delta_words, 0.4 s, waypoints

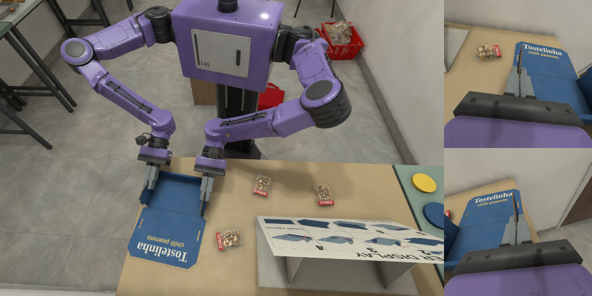R -254 658 302, -19 43 -88, -98 0 21, 5. L -69 659 260, -18 43 -88, -98 0 20, 6. Base. Camera 715, -2 83 56, 100 3 0

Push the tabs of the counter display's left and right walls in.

R right 1 up 24 away 11 tipaway 32 tipright 7 close 5 L right 3 up 23 away 11 tipaway 32 tipright 7 close 6 B500500500
